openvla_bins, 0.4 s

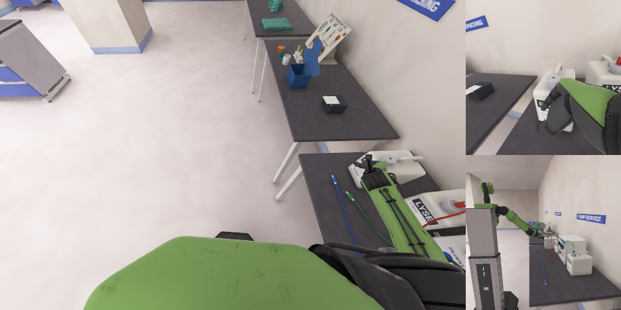R 576 35 698, 0 -15 99, 99 -11 -2, 14, tips 15 26 124, 15 67 125, 6 44 74, -10 40 66. Base. Head 4 58. Camera 777, 0 -53 -85

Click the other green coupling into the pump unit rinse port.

120 198 152 127 101 110 39 128 128 128 128 128 128 128 128 128 128 128 128 128 128 128 128 128
